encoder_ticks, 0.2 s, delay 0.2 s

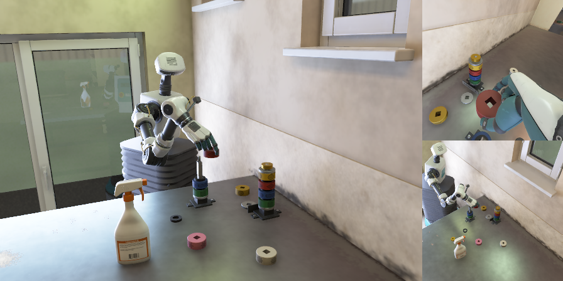R joints 67 33 93 42 -106 33, 624 -369 248, 13 41 -90, 96 -29 0, 38, tips 15 11 124, 15 83 125, 7 45 63, -10 42 56, -22 42 51. Torso joints 200. Base. Camera 1416 -1449 665, -57 78 -27, 81 58 -3
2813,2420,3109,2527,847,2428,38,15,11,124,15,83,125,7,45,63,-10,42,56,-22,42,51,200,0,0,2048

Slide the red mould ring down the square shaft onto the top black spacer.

2758,2551,3170,2796,867,2401,23,16,32,121,17,61,122,7,45,63,-10,42,56,-22,42,50,200,0,0,2048
